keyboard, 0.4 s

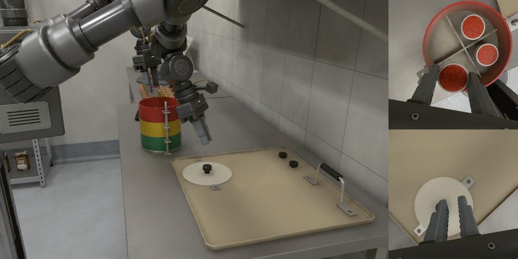R 32 349 870, 38 92 -13, -32 0 -95, 16. L -149 270 1174, 17 98 -7, -42 1 -91, 41. Base. Camera 484, 0 35 94, 100 0 0

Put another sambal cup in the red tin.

L> a7 f12 s9 e1 x2
